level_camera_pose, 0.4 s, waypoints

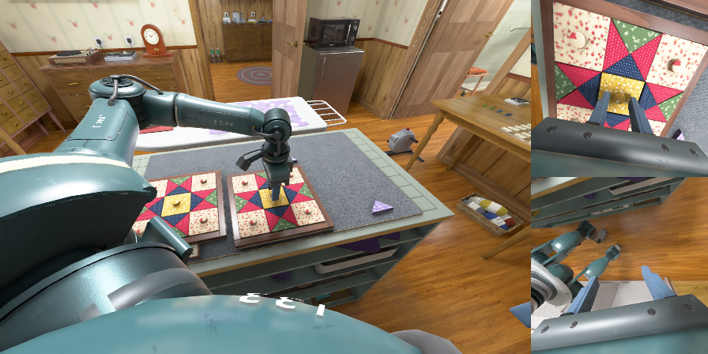R 358 294 73, -22 97 -6, 93 23 29, 75. L 22 418 388, -1 100 1, -22 -1 97, 33. Base. Head 38 43. Camera 469, 0 68 73, 100 0 0
R590573268478597494593523529075 L506604347499600501478499597033 B500500500 E500500

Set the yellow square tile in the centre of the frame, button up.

L492595346499600501478499597073
